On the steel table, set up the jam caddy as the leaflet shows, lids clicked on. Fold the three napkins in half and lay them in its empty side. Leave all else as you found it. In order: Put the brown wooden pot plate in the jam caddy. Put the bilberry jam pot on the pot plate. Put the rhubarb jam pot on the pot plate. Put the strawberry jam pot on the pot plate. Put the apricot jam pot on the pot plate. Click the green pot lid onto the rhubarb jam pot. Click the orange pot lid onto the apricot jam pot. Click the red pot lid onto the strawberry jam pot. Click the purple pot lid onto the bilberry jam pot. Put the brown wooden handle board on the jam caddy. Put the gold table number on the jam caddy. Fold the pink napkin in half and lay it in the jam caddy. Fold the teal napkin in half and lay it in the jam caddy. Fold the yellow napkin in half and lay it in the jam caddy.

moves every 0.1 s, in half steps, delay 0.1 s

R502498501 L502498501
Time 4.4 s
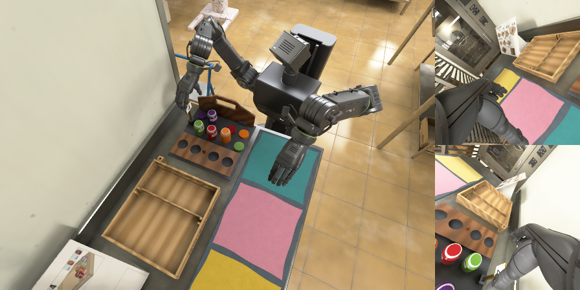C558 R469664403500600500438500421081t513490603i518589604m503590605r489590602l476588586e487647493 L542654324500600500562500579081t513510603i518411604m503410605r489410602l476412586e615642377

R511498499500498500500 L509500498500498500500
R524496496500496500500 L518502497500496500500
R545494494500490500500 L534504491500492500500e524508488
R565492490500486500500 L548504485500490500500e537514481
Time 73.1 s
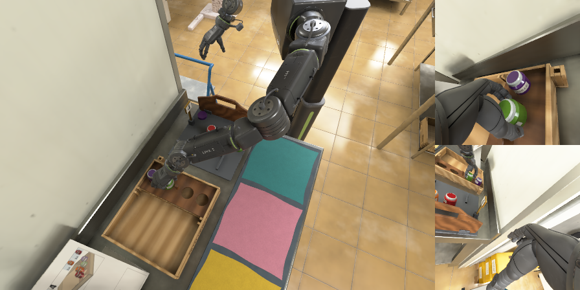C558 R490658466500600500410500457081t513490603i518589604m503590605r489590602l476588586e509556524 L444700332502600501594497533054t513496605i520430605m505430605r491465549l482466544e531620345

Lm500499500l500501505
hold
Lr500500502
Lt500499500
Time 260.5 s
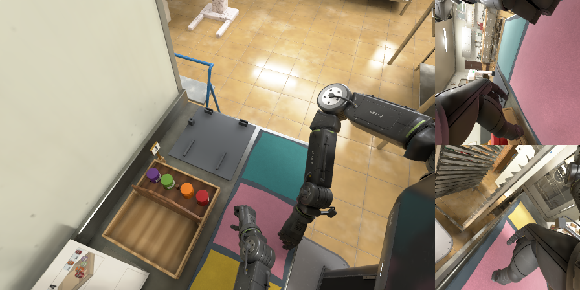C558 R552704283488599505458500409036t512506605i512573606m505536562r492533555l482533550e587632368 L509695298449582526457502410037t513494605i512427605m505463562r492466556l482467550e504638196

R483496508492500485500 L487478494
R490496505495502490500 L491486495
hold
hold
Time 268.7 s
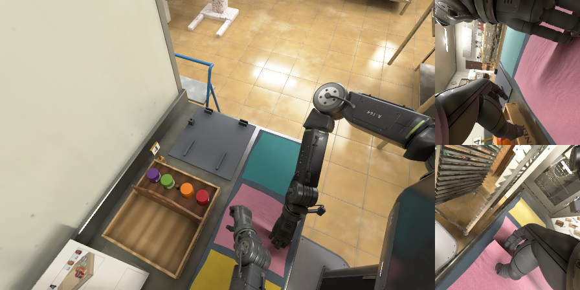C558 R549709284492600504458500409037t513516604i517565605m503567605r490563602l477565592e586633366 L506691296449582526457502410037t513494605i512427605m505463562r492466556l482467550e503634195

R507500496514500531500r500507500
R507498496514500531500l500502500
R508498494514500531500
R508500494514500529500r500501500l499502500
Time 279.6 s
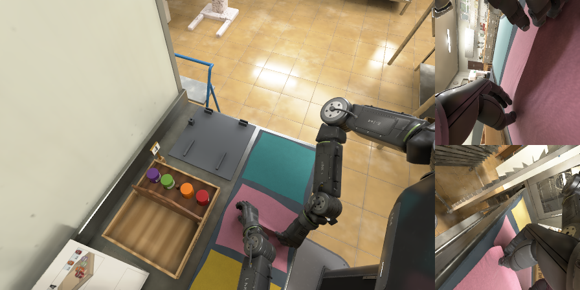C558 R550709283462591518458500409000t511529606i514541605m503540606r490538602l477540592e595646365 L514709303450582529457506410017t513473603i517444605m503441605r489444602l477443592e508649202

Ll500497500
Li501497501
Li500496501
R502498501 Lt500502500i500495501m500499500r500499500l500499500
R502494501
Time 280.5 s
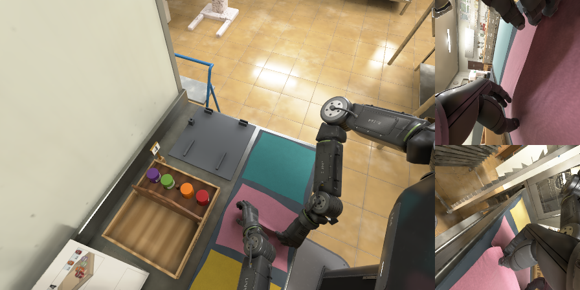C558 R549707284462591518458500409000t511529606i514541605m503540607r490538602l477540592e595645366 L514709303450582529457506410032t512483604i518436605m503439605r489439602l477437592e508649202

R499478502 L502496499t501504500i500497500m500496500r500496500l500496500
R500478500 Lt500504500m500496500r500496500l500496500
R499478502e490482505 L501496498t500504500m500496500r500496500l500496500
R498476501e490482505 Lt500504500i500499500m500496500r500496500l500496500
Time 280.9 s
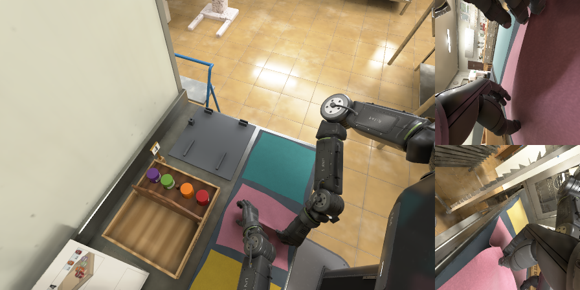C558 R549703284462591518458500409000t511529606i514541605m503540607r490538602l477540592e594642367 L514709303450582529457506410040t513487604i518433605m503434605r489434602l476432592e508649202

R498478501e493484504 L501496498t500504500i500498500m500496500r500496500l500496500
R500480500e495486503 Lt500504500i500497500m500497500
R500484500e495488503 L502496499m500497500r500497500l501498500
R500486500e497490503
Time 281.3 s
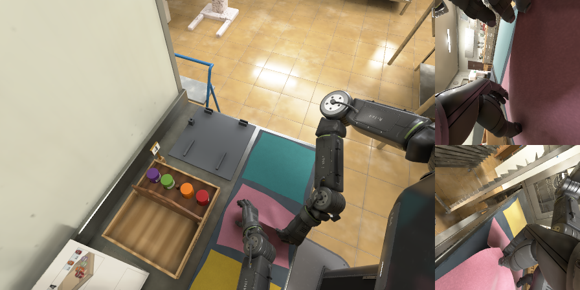C558 R549700284462591518458500409000t511529606i514541605m503540607r490538602l477540592e593640367 L514708303450582529457506410048t512491605i518430605m503430605r489430602l476428592e508649202

Re498494501 Lm500499500
hold
hold
L505500497
L507500496
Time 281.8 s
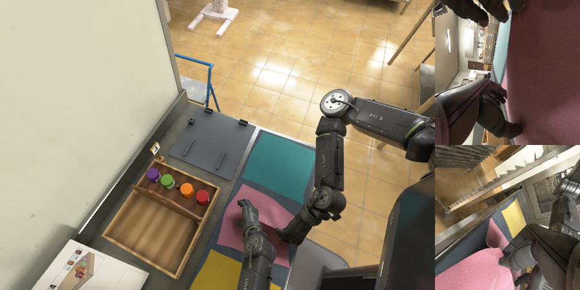C558 R548699284462591518458500409000t511529606i514541605m503540607r490538602l477540592e593639368 L514708303450582529457506410049t513492605i518430605m503429605r489429602l477427592e508649202

L510502495498500501500
L512502493
L514502494498500501500
L512500493498500501500
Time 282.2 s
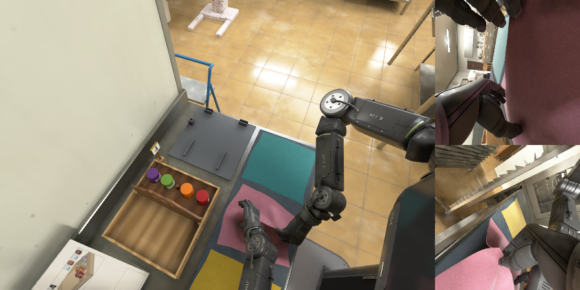C558 R548699284462591518458500409000t511529606i514541605m503540607r490538602l477540592e593639368 L515709302450582528457505410049t513492605i518430605m503429605r489429602l477427592e508649201

hold
hold
L502500499
hold
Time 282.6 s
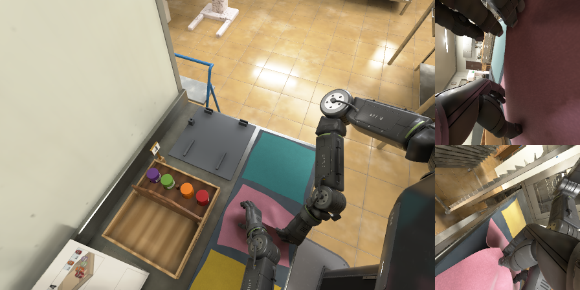C558 R548699284462591518458500409000t511529606i514541605m503540607r490538602l477540592e593639368 L516709301449582527457504410049t513492605i518430605m503429605r489429602l477427592e509649201

hold
Lt500495500i500505500m500505500r500505500l500505500
hold
Lt500495500i500505500m500505500r500505500
Lt500496500i500505500m500505500r500505500l500504500
Lt500496500i500505500m500505500r500505500l500505500
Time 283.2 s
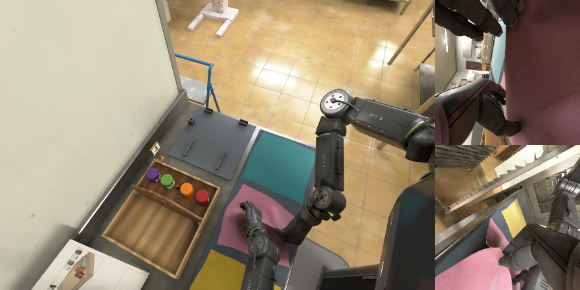C558 R548699284462591518458500409000t511529606i514541605m503540607r490538602l477540592e593639368 L517709301449582527457504410040t513487605i518435605m503434605r489434602l477432592e509649201

Lt500496500i500505500m500505500r500506500
Lt500496500i500505500m500505500r500506500l500504500
Lt500496500i500505500m500505500r500506500l500504500
Lt500496500i500505500m500505500r500506500l500505500
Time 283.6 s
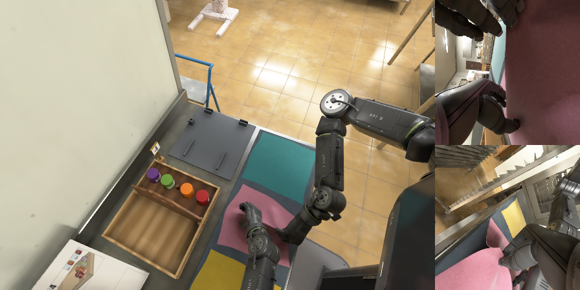C558 R548699284462591518458500409000t511529606i514541605m503540607r490538602l477540592e593639368 L517709301449582527457504410029t513482605i518441605m503441605r489441602l477438592e509649201

Lt500495500i500505500m500505500r500506500l500505500
Lt500495500i500505500m500505500r500506500l500505500
Lt500495500i500506500m500505500r500506500l500505500
Lt500495500i500506500m500505500r500506500l500505500
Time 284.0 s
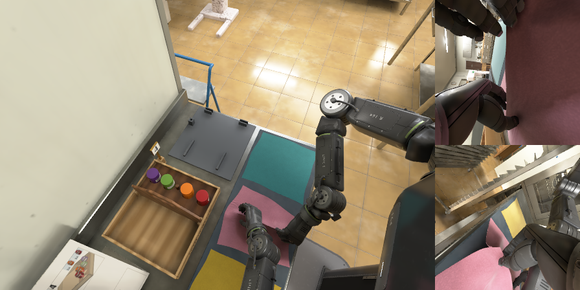C558 R548699284462591518458500409000t511529606i514541605m503540607r490538602l477540592e593639368 L517709301449582527457504410018t513477605i518447606m503447605r489448603l477444592e509649201

Lt500495500i500506500m500505500r500506500l500505500
Lt500495500i500507500m500505500r500506499l500505500
Lt500495500i500507500m500505500r500506499l500505500
Lt500495500i500508499m500505500r500506500l500505500
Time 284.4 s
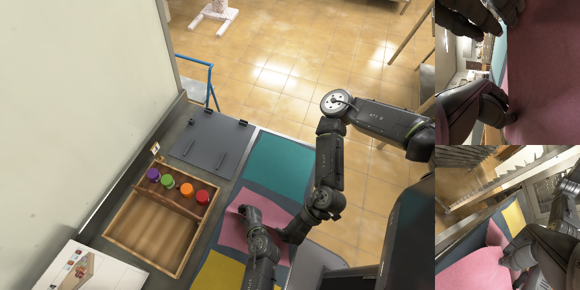C558 R548699284462591518458500409000t511529606i514541605m503540607r490538602l477540592e593639368 L517709302449582527457504410006t513472605i518452607m503453605r489456602l477450592e509649201

Lt500494500i499509498m500505500r500505500l500505500
Lt500494500m500505500l500506500
Lt500493499m500506499l500506500
Lt500491497i499505498m500503498
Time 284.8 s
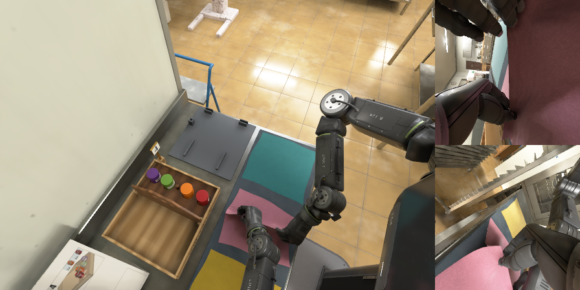C558 R548699284462591518458500409000t511529606i514541605m503540607r490538602l477540592e593639368 L517709301449582527457504410000t513470606i518458605m503457606r489461602l476457592e509649201

Lt501483494i499509496m501505497
Lt502477491i499513495m501506497
Lt502475491m501507497
hold
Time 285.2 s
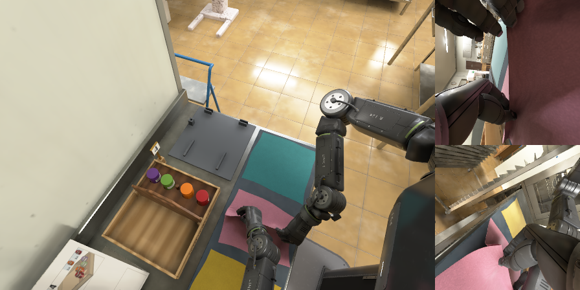C558 R548699284462591518458500409000t511529606i514541605m503540607r490538602l477540592e593639368 L517709301449582527457504410000t512470606i515459605m504458606r489461602l476460592e509649201

hold
hold
R502496501499500502500 L500492500i502514494
R502492501 L500484500499500502500
R502488501501500502500 L500472500501500504500
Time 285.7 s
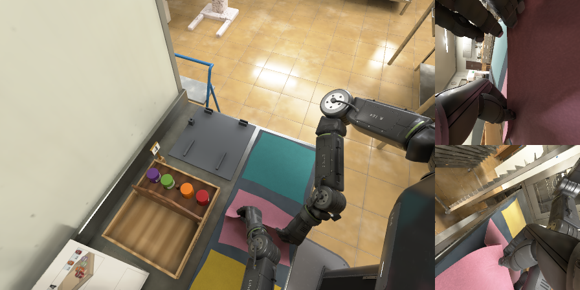C558 R548698284462591518458500409000t511529606i514541605m503540607r490538602l477540592e593639368 L516708301449582527457504410000t512469606i516457606m504457606r489461602l476460592e508649201

R502486501 L500464500
R502484499503500503500 L498458499501500504500
R502482499501500504500 L496454499500500506500
R500478500501500504500 L496452499500500506500
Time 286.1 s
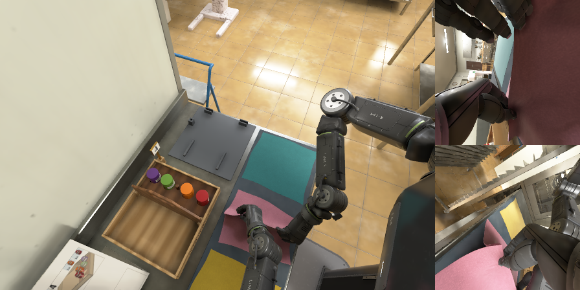C558 R548696285460590519458500409000t511529606i514541605m503540607r490538602l477540592e593638368 L516702301447580527457503410000t513468606i518458606m504457606r489461602l476460592e507646200

R499476502 L496450499500500506500
R496472499501500502500 L494450498
R494468498501500502500 L492452498501500504500e484468499
R490464497 L490452497501500504500
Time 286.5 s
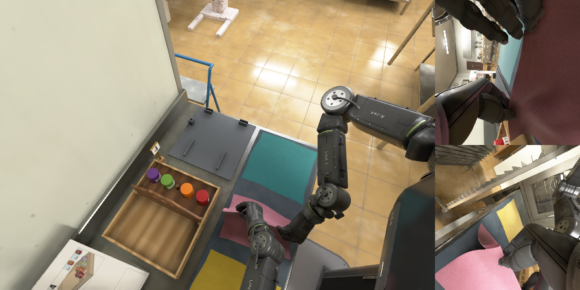C558 R548692285459589519458500409000t511529606i514541605m503540607r490538602l477540592e592636369 L515694301445578528457501410000t513468606i518458606m504457606r489461602l476460592e505642200

R490462499501500502500 L488454497501500504500
R488462497 L487452496501500504500
R488460497e479468500 L485454494499500504500
R487458494e476464497 L485454494
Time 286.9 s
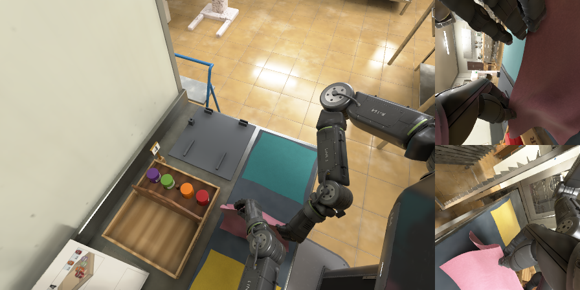C558 R546686285458589519458500409000t511529606i514541605m503540607r490538602l477540592e590633369 L513687301443577528457501410000t513468606i518458606m504457606r489461602l476460592e503638199

R483458493 L484454491
R481456493 L482454491
R481458493 L480456490
R484462491 L482462491
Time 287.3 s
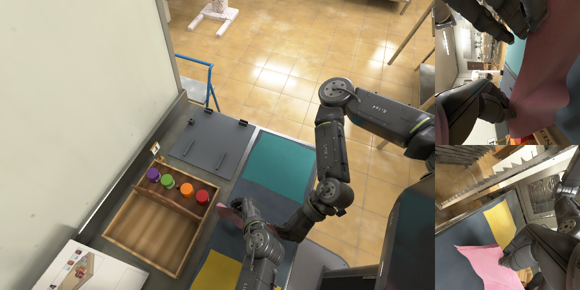C558 R542678284458589520458500409000t511529606i514541605m503540607r490538602l477540592e585626368 L509678299442577528457500410000t513468606i518458606m504457606r489461602l476460592e501631197

R486466492 L486468492
R489474495 L490474493
R493482496 L493480496
R499490498
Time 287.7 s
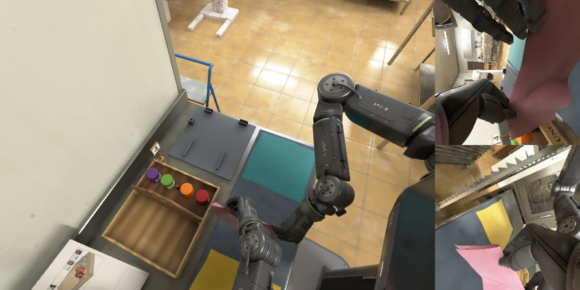C558 R540674282458589520458500409000t511529606i514541605m503540607r490538602l477540592e583623367 L506674298442577528457500410000t513468606i518458606m504457606r489461602l476460592e500628195

R501494498
hold
R502498501
hold
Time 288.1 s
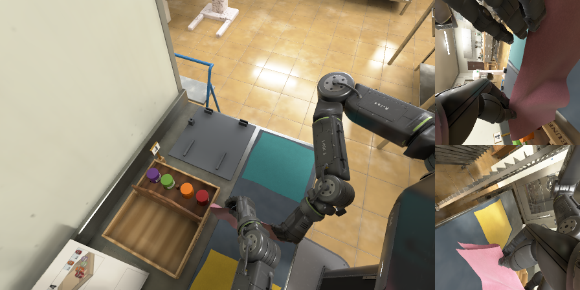C558 R539672282458589520458500409000t511529606i514541605m503540607r490538602l477540592e582622367 L506672298442577528457500410000t513468606i518458606m504457606r489461602l476460592e500627195

hold
hold
hold
hold
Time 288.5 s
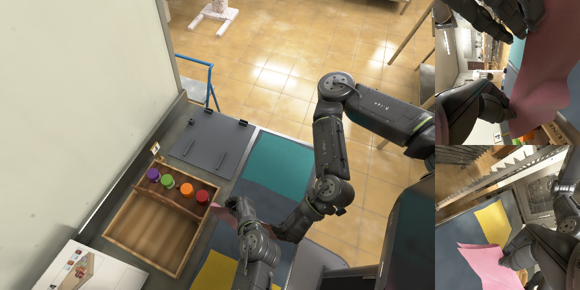C558 R539672282458589520458500409000t511529606i514541605m503540607r490538602l477540592e582622367 L506672298442577528457500410000t513468606i518458606m504457606r489461602l476460592e500627195

hold
hold
hold
R499488498 L499486498
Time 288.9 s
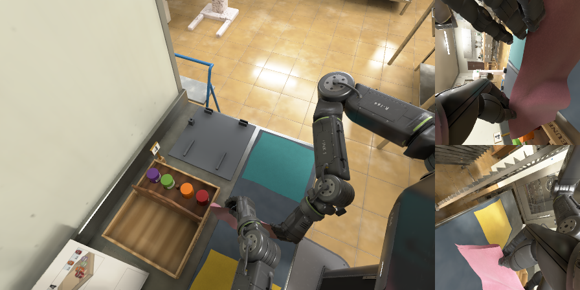C558 R539672282458589520458500409000t511529606i514541605m503540607r490538602l477540592e582622367 L506672298442577528457500410000t513468606i518458606m504457606r489461602l476460592e500627195

R495472496 L495472496
R492454493 L490452493
R486440492 L486440492
R477430491499500502500 L480430490499500502500
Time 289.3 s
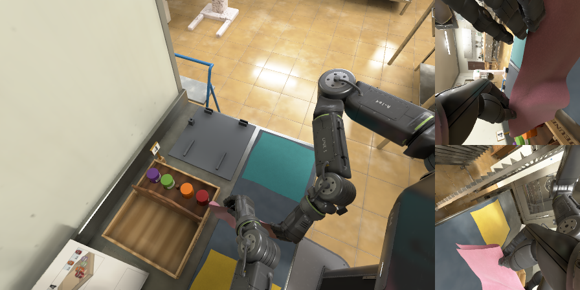C558 R538666282458589520458500409000t511529606i514541605m503540607r490538602l477540592e580617367 L504666297442577528457500410000t513468606i518458606m504457606r489461602l476460592e500623193

R471426492497500503500 L472426490497498503500
R461426491493500504500e490448497 L461426491493500504500
R455430491488500505500e496456499 L452430492488500505500e497466497
R446434493485500508500e499464498 L446434493486500506500e495442503
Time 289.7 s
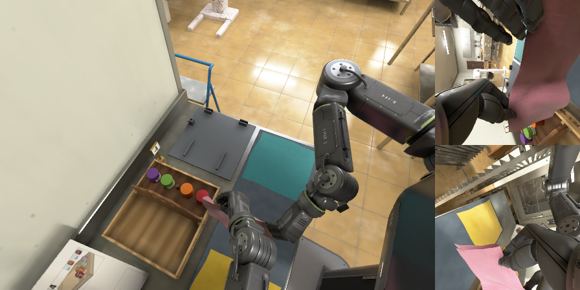C558 R531654280456588517458496409000t511529606i514541605m503540607r490538602l477540592e578608366 L497654295440576525457496410000t513468606i518457606m504457607r489461602l476460592e499615192

R442440494485500508500e497476495 L442438492486500506500
R436446492485502508500e491480489 L436446492488498507500
R431456488488502507500e482490484 L431456488490498505500
R425470487490502505500e475492478 L425470487492498506500
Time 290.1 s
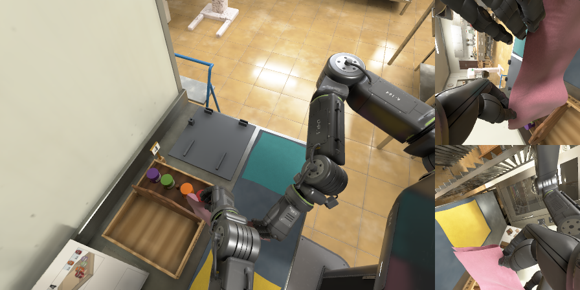C558 R520644278453588510457487411000t511529606i514540605m503540607r490538602l477540592e577604365 L486645294438576519458488410000t513468606i519457606m504457607r489461602l476460592e499606192

R421484485493502504500e468502472 L421480484
R419494485e467502470 L420492483497498503500
R420496483495502503500 L417494484498498501500
R420498483495502503500 L419498485498498501500
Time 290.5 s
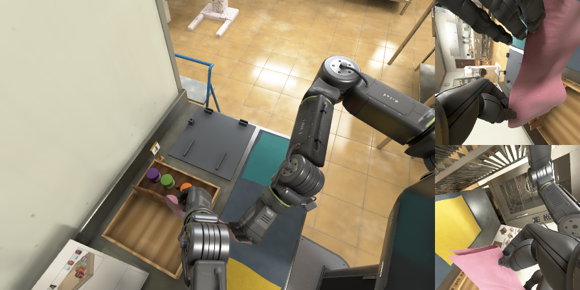C558 R505642276452587507457483411000t511529606i514540605m503540607r490538602l477540592e571604359 L472642291437576516459485410000t513468606i519457606m504457607r489461602l476460592e499605191

R419498485494502505500 L419496485497498503500
R419500485494502505500 L420498483
R419500485495502503500 L420498483497496503500
R419500485495502503500 L420500483
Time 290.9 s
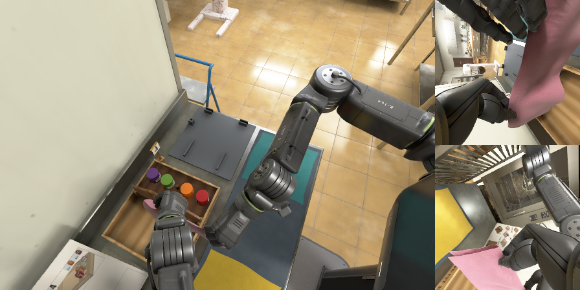C558 R491642273451587505456480412000t511529606i514540605m503540606r490538602l477540592e565605352 L457642288436575514460483410000t513468606i519457606m504457607r489461602l476460592e499606192

R419500485495502503500 L419498485
R419502485494502505500 L419498485497498503500e492502529
R419500485494504505500 L419498485e493500531
R419500485494504505500 L420498483497498503500
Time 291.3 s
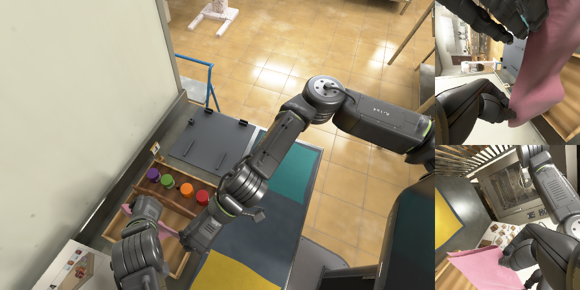C558 R476642270450587503455477414000t511529606i514540605m503540606r490538602l477540592e559606344 L443642285435575513461481410000t513468606i519457606m504457607r489461602l476460592e498606196

R419502485 L419498485
R419502485495502503500 L419496485499498504500
R419500485495502503500 L421496485499496504500
R427500485495502503500 L429498486
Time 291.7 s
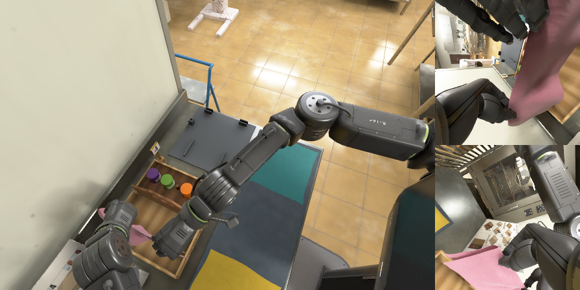C558 R462642267449586501454474415000t511529606i514540605m503540606r490538602l477540592e553609332 L428642283434574511462480410000t513468606i519457606m504457607r489461602l476460592e496607203

R439500489497502503500 L441498489498498501500
R457500492497502503500 L457498492498498501500
R473500494 L473496494
R488500497 L487496496
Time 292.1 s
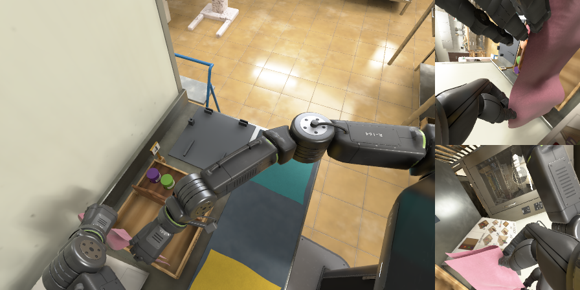C558 R452642265448586499454471416000t512529606i514540605m503540606r490538602l477540592e550612320 L418642281434574510463479409000t513468606i519457606m504457607r489461602l476460592e496608211

hold
L502498501499500502500
L504498501
R504498501
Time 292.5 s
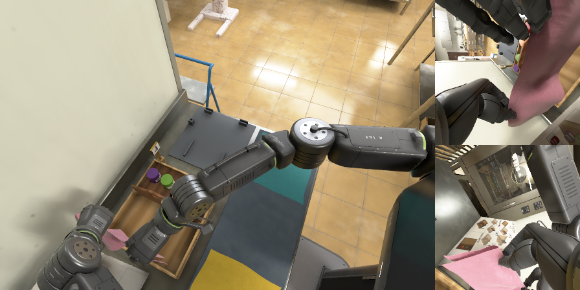C558 R451642265448585499454471416000t512529606i514540605m503540606r490538602l477540592e550612319 L417642281433574510463479409000t513468606i519457606m504457607r489461602l476460592e495608212

hold
hold
hold
hold
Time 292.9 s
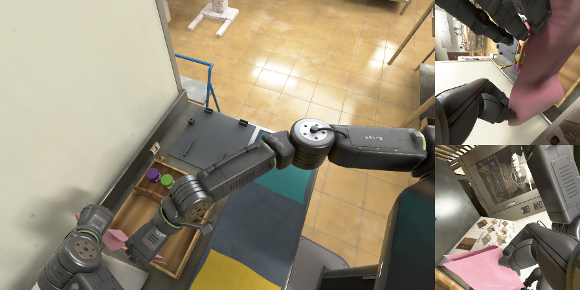C558 R451642265448585499454471416000t512529606i514540605m503540606r490538602l477540592e550612318 L417642281433574510463479409000t513468606i519457606m504457607r489461602l476460592e495608212

hold
R510498503 L508496502
R512498503
L508496502
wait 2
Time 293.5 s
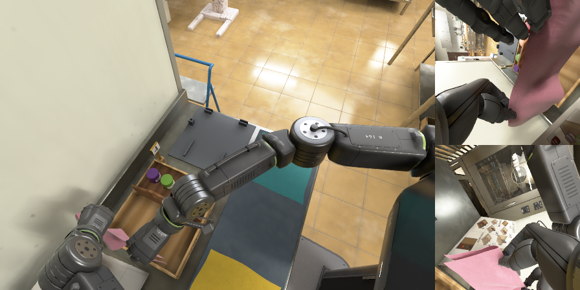C558 R451642265448585499454471416000t512529606i514540605m503540606r490538602l477540592e550612320 L418642281433574510463479409000t513468606i519457606m504457607r489461602l476460592e495608212

hold
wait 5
R506502500e499504496 L506502500e500502506
R506512500e499514496 L506512500e498512506
R504526501e499530496 L504526499e500528508
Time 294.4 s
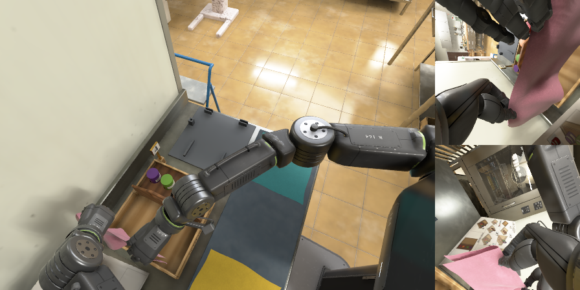C558 R452643265448585499454471416000t512529606i514540605m503540606r490538602l477540592e550613320 L418643281433574510463479409000t513468606i519457606m504457607r489461602l476460592e495608211

R504542501e500546494 L504542499e500546508
R504556501e500560494 L504558499e500560508
R504568501e499568496 L504568501e500568508
R506566502e499568496 L504568501e500566508
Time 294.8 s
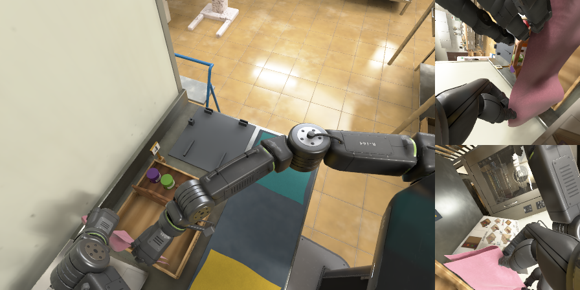C558 R451651265448585499454471416000t512529606i514540605m503540606r490538602l477540592e550618320 L418651281433574510463479409000t513468606i519457606m504457607r489461602l476460592e495614211

R506564500e499566496 L504564501e500564508
R506560500e499564496 L506558500e500562508
R506556500e499562496 L506554500e500560508
R506554502e499560496 L506552500e500558508
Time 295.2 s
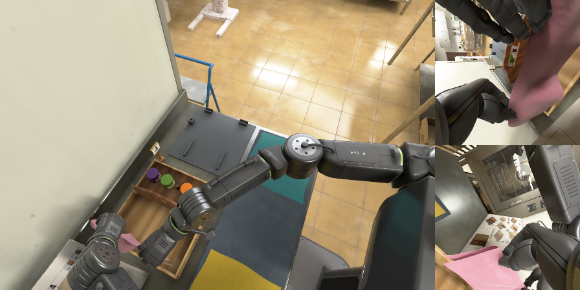C558 R451663265448585499454471416000t512529606i514540605m503540606r490538602l477540592e550632320 L418663281433574510463479409000t513468606i519457606m504457607r489461602l476460592e495628211

R506554502e499560496 L504554499e500560508
R506554502e499560496 L504556501e500560508
R506554502e499560496 L504554501e500558508
R504550499e499556496 L504548501e500554508
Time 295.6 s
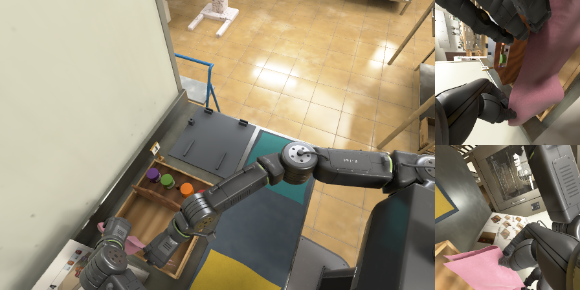C558 R452673265448585499454471416000t512529606i514540605m503540606r490538602l477540592e550642320 L418673281433574510463479409000t513468606i519457606m504457607r489461602l476460592e495637211

R504540499e499550496 L504538499e500550508
R504524499e500536494 L504526499
hold
hold
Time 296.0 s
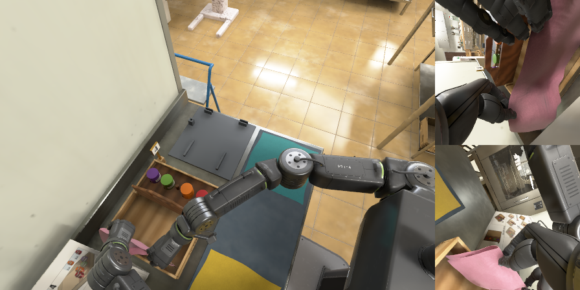C558 R451678265448585499454471416000t512529606i514540605m503540606r490538602l477540592e550648319 L418678281433574510463479409000t513468606i519457606m504457607r489461602l476460592e495644211

R506500502
hold
hold
L504498501
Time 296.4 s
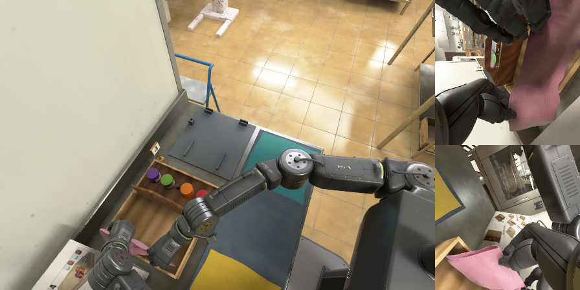C558 R451679265448585499454471416000t512529606i514540605m503540606r490538602l477540592e550648319 L418679281433574510463479409000t513468606i519457606m504457607r489461602l476460592e495644211

hold
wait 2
R504504499 L504504501
R504510501 L504510501
R507516504502500501500 L507518506502500499500
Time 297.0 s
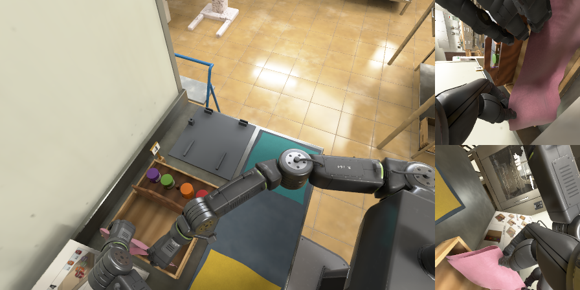C558 R451679265448585499454471416000t512529606i514540605m503540606r490538602l477540592e550649319 L418679281433574510463479409000t513468606i519457606m504457607r489461602l476460592e495644212

R509520511504500499500 L509518511505500497500
R513516520509500496500 L513514520507500496500
R517510528512502495500 L517510528512500495500
R520506531514502494500 L520508533514500494500
